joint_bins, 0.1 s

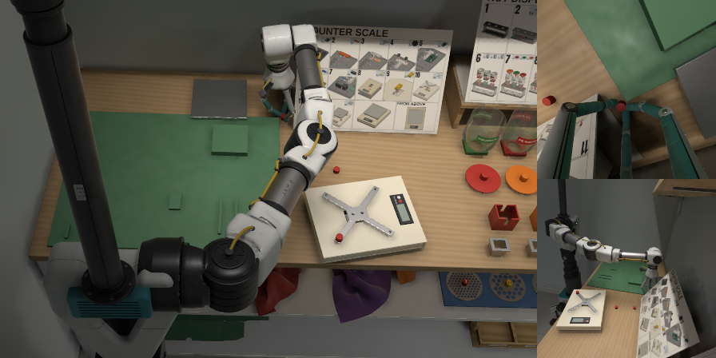R joints 87 31 -71 38 -113 89 156, 769 -344 794, 5 -11 -99, 87 49 -1, 10, tips 0 -24 199, 4 2 200, -5 2 200. Torso joints 257. Base. Camera -463 -222 2161, 59 -5 -81, -2 -100 5

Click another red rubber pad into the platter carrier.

128 128 128 128 128 128 128 30 128 128 128 127 127 127 129 127 128 128 128 128 128
